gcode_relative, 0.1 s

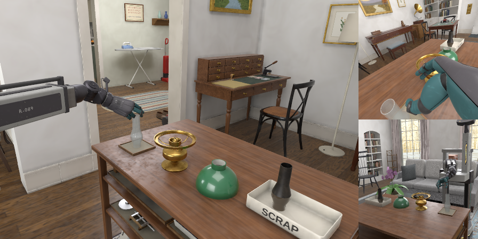R 695 198 1004, 65 36 -67, 48 -88 0, 59, tips 15 11 122, 24 85 123, 6 85 123, -8 31 78, -18 32 70. Base. Camera 161 -825 1384, 58 74 -34, 79 -61 2

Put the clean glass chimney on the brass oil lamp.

G91 G1 X-2.9 Y10.3 Z-4.7 A-0.5 B0.0 C0.5 S59.6
